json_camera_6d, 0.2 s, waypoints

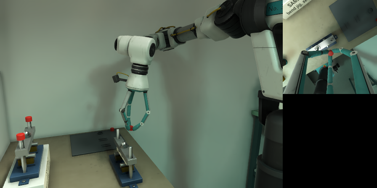R -40 124 776, -16 97 20, 64 -5 76, 12, tips 0 -10 198, 13 8 199, -10 7 198. Base. Camera 416, 0 -98 -21
{"arm": {"position": [-0.040, 0.124, 0.776], "rotation": [-0.748, -0.253, 0.613, 0.644, -0.055, 0.763], "gripper": 0.012, "thumb": [0.000, -0.010, 0.198], "index": [0.013, 0.008, 0.199], "middle": [-0.010, 0.007, 0.198]}, "base": [0.000, 0.000, 0.000]}

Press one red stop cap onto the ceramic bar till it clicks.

{"arm": {"position": [-0.038, 0.121, 0.704], "rotation": [-0.749, -0.202, 0.631, 0.656, -0.092, 0.749], "gripper": 0.022, "thumb": [0.000, 0.010, 0.189], "index": [-0.018, -0.011, 0.183], "middle": [0.018, -0.008, 0.184]}, "base": [0.000, 0.000, 0.000]}
